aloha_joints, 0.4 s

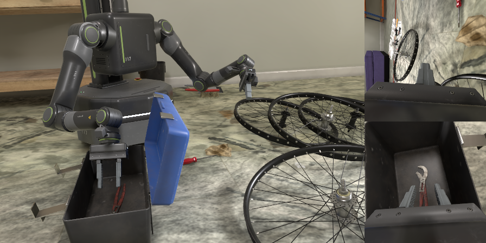R joints 2 32 102 6 -82 -125, 475 -485 96, 36 -41 -83, -75 -66 0, 44. L joints 30 21 89 63 -80 55, 630 171 247, 41 -70 -59, -45 40 -80, 0. Torso joints 25. Camera 1094 -906 536, -58 75 -33, 80 60 -4
[0.517, 0.358, 1.548, 1.093, -1.394, 0.967, 0.00, 0.033, 0.561, 1.773, 0.097, -1.431, -2.189, 0.40, 0.025]

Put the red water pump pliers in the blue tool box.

[0.518, 0.358, 1.548, 1.093, -1.395, 0.967, 0.00, -0.107, 0.818, 2.138, 0.307, -1.606, -2.025, 0.40, 0.025]
